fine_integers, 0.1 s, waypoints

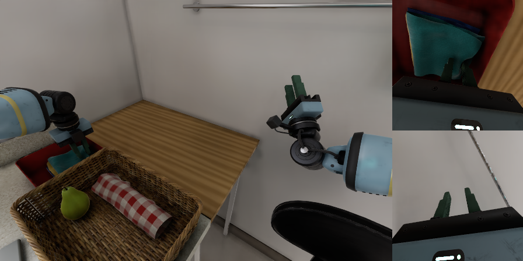R 698 -176 1213, 84 12 53, -52 -7 85, 33. L 575 516 951, 1 0 -100, 90 -44 1, 20. Base. Head 10 35. Camera 168 15 1393, 81 14 -57, 17 -99 0
69845,-17561,121311,7427,8662,15474,3281,57490,51559,95108,26605,16583,77,2032,0,0,0,1729,6101

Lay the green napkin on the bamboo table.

69785,-17557,121342,7423,8661,15475,3281,57934,51332,95008,26496,16529,170,2032,-2,2,5,1719,6073
